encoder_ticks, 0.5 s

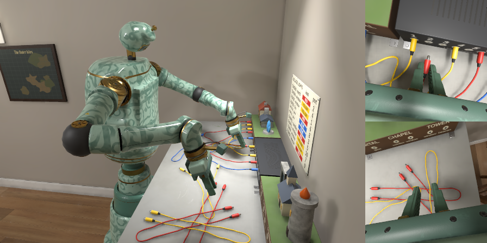R joints 60 81 -61 115 93 -82 60, 460 -414 163, 35 -1 -94, -1 -100 0, 24. L joints 64 24 -73 88 67 -92 85, 574 107 64, 41 -2 -91, -5 -100 0, 11. Torso joints 338. Base. Camera 518 -1057 641, -20 91 -36, 98 20 -5
2729,2966,1358,3355,3110,1115,2729,24,2776,2324,1219,3044,2814,999,3020,11,338,0,0,2048

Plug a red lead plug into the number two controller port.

2729,2965,1358,3355,3111,1115,2729,24,2770,2292,1218,2960,2776,1049,2990,0,338,0,0,2048
